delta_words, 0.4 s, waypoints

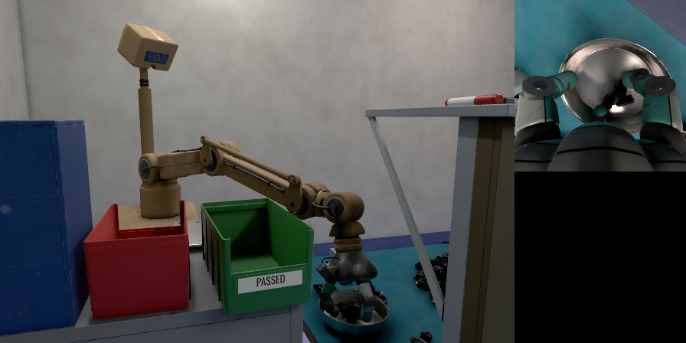R 209 412 717, 7 95 -30, -22 31 93, 68, tips 0 -45 119, 38 22 119, -38 22 119. Camera 453, 0 15 99, 100 1 0

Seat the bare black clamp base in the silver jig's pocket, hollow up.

R left 1 down 4 close 3t500503500i498499500m502499500
